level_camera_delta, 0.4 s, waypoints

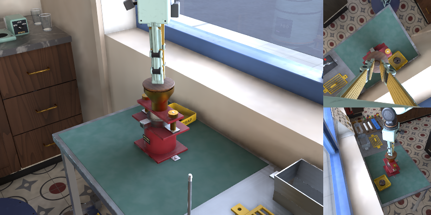R -18 413 933, 0 100 0, 14 0 99, 22. Base. Camera 677, -1 49 87, 100 2 0

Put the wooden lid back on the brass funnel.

R500504500500500500478 B500500500
